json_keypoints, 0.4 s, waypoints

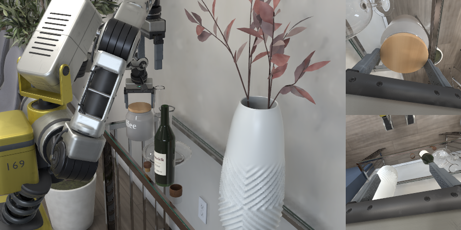R 340 1 1238, 0 0 -100, 0 100 0, 110. L 531 549 864, 7 17 -98, -92 38 0, 98. Camera -185 -1203 1627, 41 82 -39, 90 -44 1
{"right": {"points": [339.3, 0.9, 1358.0, 339.6, -63.9, 1237.9, 339.5, 66.1, 1238.1]}, "left": {"points": [522.4, 529.6, 981.7, 476.3, 572.0, 863.6, 585.0, 526.8, 863.6]}}

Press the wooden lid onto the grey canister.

{"right": {"points": [341.2, 2.2, 1357.8, 341.3, -62.7, 1237.8, 341.2, 67.3, 1237.8]}, "left": {"points": [522.9, 529.0, 982.8, 481.1, 569.3, 864.8, 580.4, 527.7, 864.5]}}
